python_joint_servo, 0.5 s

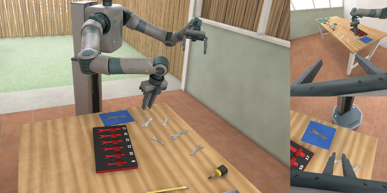R joints 56 67 -51 81 92 -108 52, 510 -547 85, -27 22 -94, 64 77 0, 24. L joints 58 28 -39 99 -90 73 -20, 662 12 258, 14 -83 -53, -97 -22 10, 128. Torso joints 686. Camera 820 -1690 692, -25 87 -42, 96 29 4
right.servo_j([0.973, 1.172, -0.893, 1.416, 1.612, -1.879, 0.909])
right.gripper.move(0.024)
left.servo_j([1.020, 0.496, -0.685, 1.721, -1.565, 1.276, -0.356])
left.gripper.move(0.128)
torso.move(0.686)

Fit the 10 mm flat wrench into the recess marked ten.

right.servo_j([1.021, 1.078, -0.825, 1.270, 1.565, -1.734, 1.571])
